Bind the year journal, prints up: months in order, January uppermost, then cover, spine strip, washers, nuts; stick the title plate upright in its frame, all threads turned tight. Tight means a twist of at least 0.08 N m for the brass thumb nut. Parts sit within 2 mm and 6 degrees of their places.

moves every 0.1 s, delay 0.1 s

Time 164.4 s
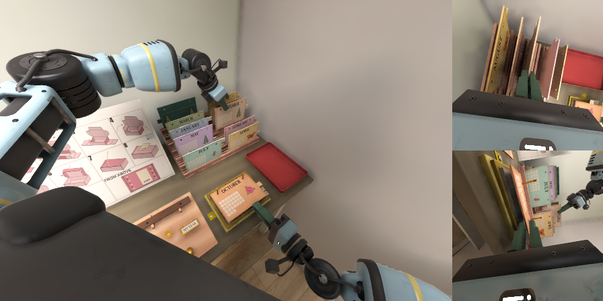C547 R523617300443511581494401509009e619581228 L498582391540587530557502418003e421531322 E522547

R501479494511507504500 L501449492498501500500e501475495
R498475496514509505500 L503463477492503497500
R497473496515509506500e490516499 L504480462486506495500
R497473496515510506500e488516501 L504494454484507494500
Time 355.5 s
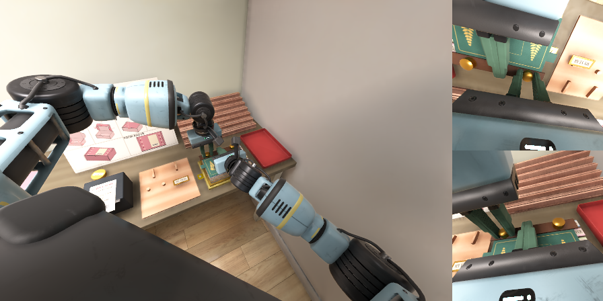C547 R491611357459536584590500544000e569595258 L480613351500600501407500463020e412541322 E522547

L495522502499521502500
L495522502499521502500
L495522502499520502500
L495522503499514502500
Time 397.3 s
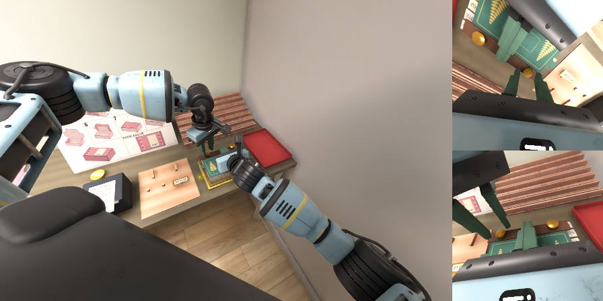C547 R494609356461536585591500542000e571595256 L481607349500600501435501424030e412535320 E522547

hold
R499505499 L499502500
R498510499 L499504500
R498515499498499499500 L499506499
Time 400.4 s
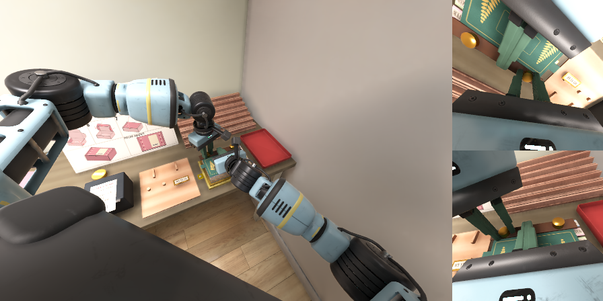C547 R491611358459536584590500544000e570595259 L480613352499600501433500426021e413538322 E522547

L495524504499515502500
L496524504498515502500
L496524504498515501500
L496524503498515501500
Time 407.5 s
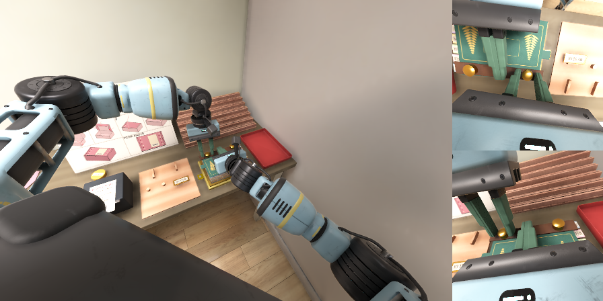C547 R492611357459536584590500544000e570594258 L481611350508597479406500466029e414541322 E522547

L500503503501482500500
L500503503500483501500
L500502503500483501500
L500502502500484500471
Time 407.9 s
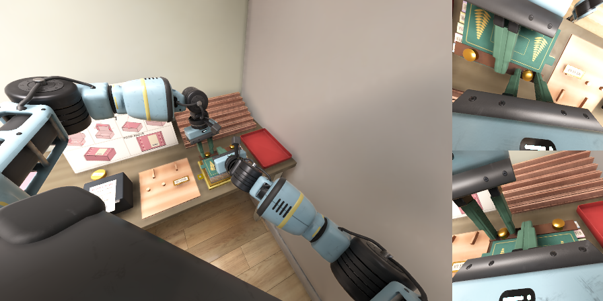C547 R492611357459536584590500544000e570594258 L481611351512598483418500442029e411541321 E522547

L500503502500490500500
L500504503
L500506503
L500508503
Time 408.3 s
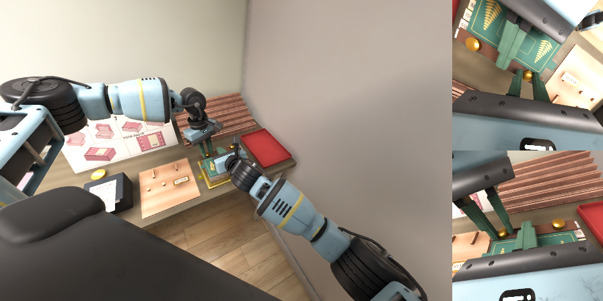C547 R492611357459536584590500544000e570594258 L481611351514598485428500430021e409541320 E522547

L499512502
L499516502
L499522502
L498524501499501501500
L498523501499506501500e505506502
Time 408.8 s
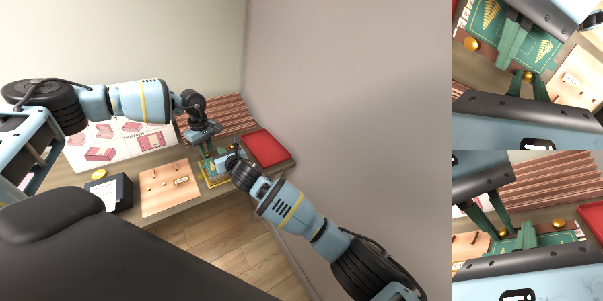C547 R492611357459536584590500544000e570595259 L481613351515598485429500430022e409542321 E522547

L498523501499511501500e506504502
L498523501499514501500e506507502
L498523501499515501500
L498523502498515501500
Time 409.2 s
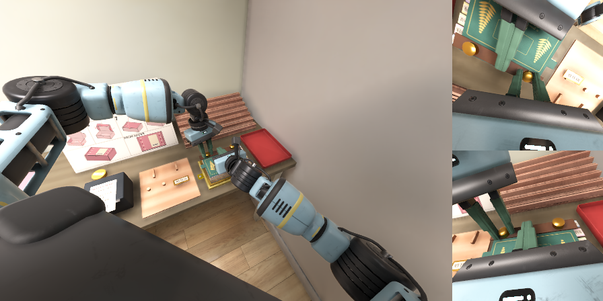C547 R492611357459536584590500544000e570595259 L481613351513598484422500438021e410541321 E522547

L499523501498515501500
L499523501499515501500
L499523501498516501500
L499523501498516501500
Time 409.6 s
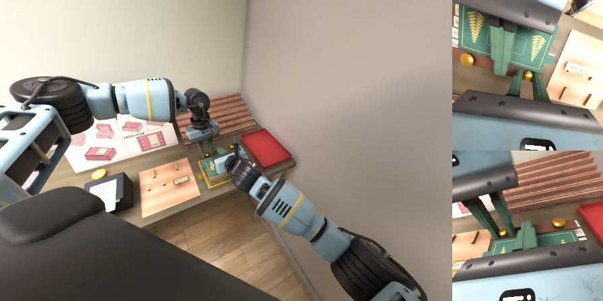C547 R492611357459536584590500544000e570595259 L481613351509598483412500453021e412541322 E522547

L500523501498515500500
L500523500498515500500
L500523500498516501500
L500523499497517501500
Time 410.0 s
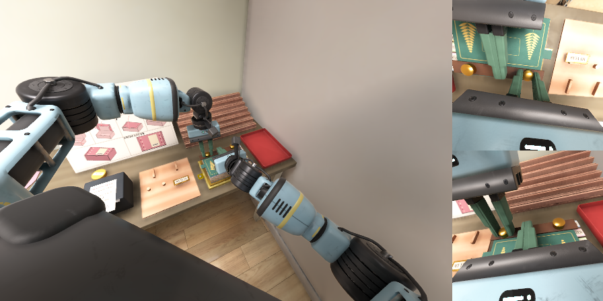C547 R492611357459536584590500544000e570595259 L480612352506598482405500470020e414542323 E522547

L500523499497516501500
hold
L500523498498506501500
hold
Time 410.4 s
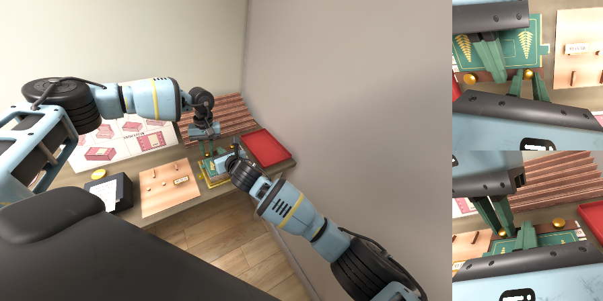C547 R492611357459536584590500544000e570595259 L480612352503598481401500486021e416542323 E522547

hold
R508530502492502496500 L501511499
R508523502493502497500 L501501499498502501510
R507513502495502498500 L501499499
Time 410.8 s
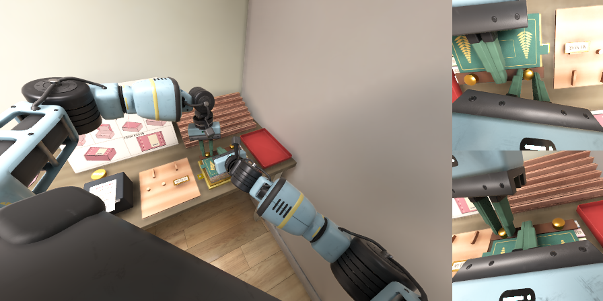C547 R492611357459536584590500544000e570594258 L480612352503598481401500487021e416542323 E522547

R506502501498501499500 L502497500
R505491500500501500500 L501492501e502492500
R504480497502500501500 L500485501
R509480483 L500481499
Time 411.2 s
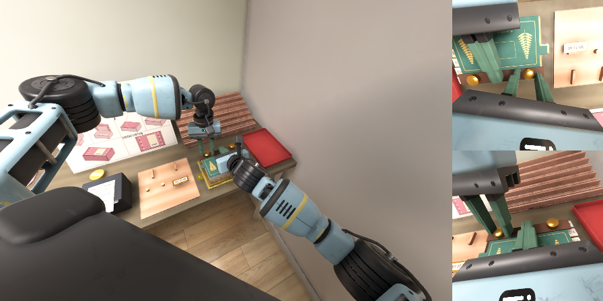C547 R494609356461536585591500542000e571594256 L481610350502598479401500489031e416540321 E522547

R516488469e527505485 L499483499500497501500
R519491460500500500500e531508479 L500490500500478505500
R520493457e530509475 L500498500499458509500
R520494455e529509473 L500502500499448510500
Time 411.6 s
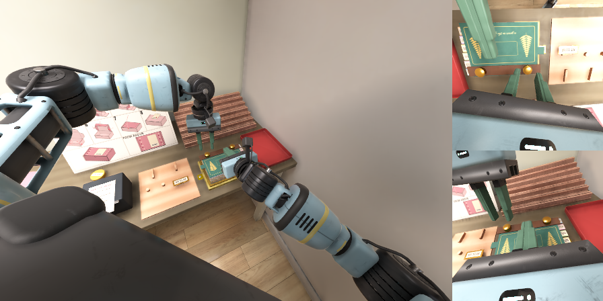C547 R500602345460534585590500543000e582596251 L480603350502598480403497475031e415536321 E522547

R520493456e528507473 L500501499499450510503
R518493459e525505474 L498502497499467507500
R516494464e521504477 L496501496500485503500
R512496474e515502482 L492501494502490501500
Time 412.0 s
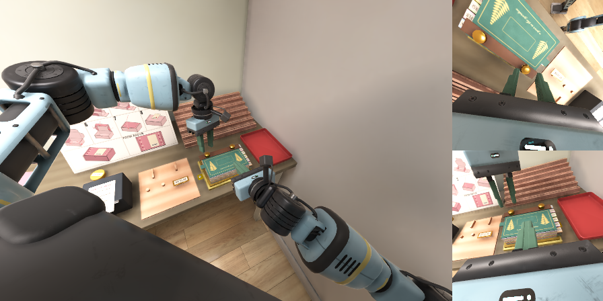C547 R508598326460534585590499543000e594599240 L480603350502598479440485422034e415535321 E522547

R507499484e509501489 L489501491502488501500
R503499493e504500495 L487501488503485501500
Re501501498 L485502486503483502500
L485500486503483502500
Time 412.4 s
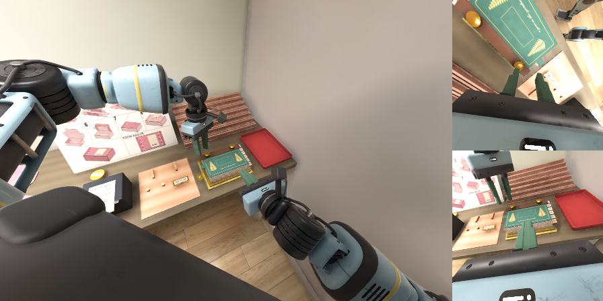C547 R512597318460534585590499543000e599600235 L476603346503598483456486411034e408533318 E522547

L484501486502483502500
L484501486502483502500
L485500486503483502500
L485500486503483502500e482496489
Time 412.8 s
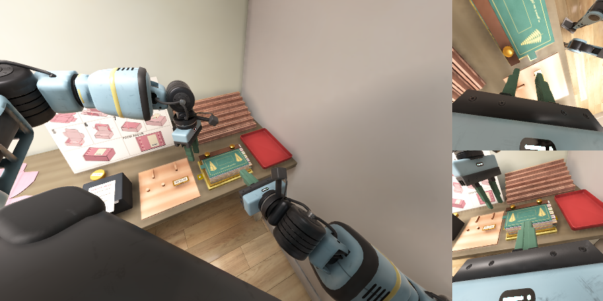C547 R512597318460534585590499543000e599600235 L469603340504599488481489403034e399532314 E522547

L484501486503482502500
L485504487502482502500
L486508488502483502500
L487515490503483502500
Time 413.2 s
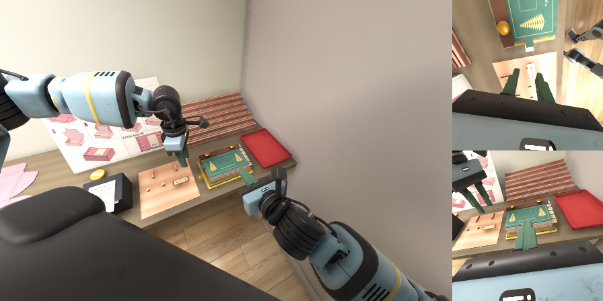C547 R512597318460534585590499543000e599600235 L463604334503600493507493401034e391532310 E522547

L489522491503483502500
L491527492502484502500
L493527493502486502500e499508500
L495520496502490501500e499503500
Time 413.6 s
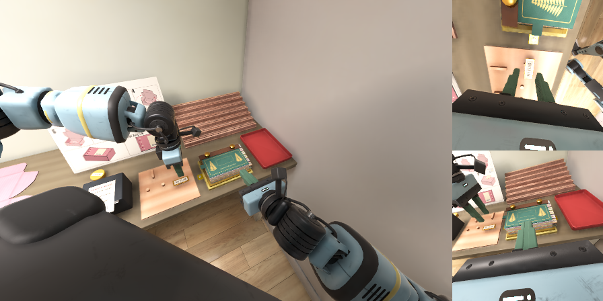C547 R512597318460534585590499543000e599600235 L458612329501600498532498405034e387535307 E522547

L497512497501494500500
L499506498500497500500
hold
hold
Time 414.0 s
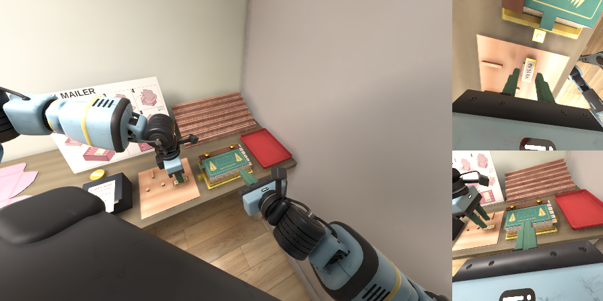C547 R512597318460534585590499543000e599600235 L456619328500600500543500410034e387537307 E522547

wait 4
L500499499
L499499498
hold
hold
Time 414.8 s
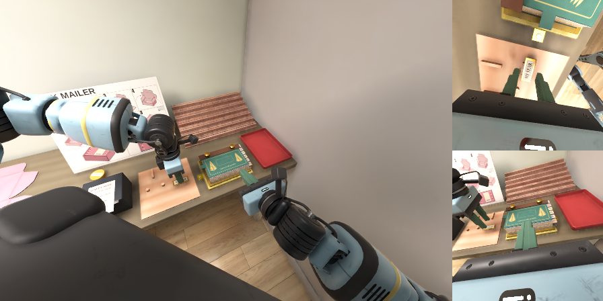C547 R512597318460534585590499543000e598600235 L456618327500600500542500409034e387537307 E522547

hold
L499506498
L499512497
L499515497
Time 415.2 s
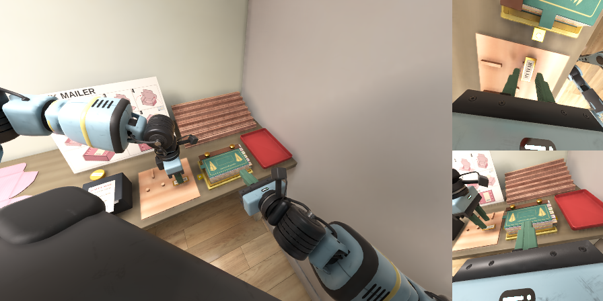C547 R512597318460534585590499543000e598600235 L456619327500600500542500409034e387537307 E522547

L499513499
L500507500
L500502500
hold
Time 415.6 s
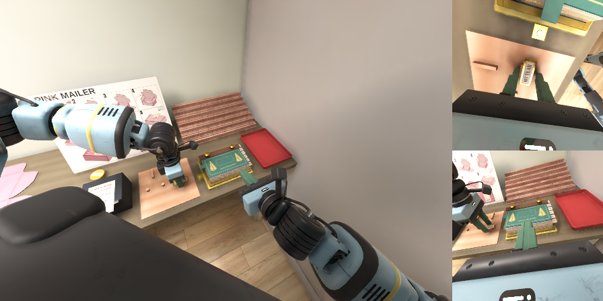C547 R512597318460534585590499543000e599600234 L455624326500600500543500409034e387539308 E522547

hold
L500500500500499500466
hold
hold
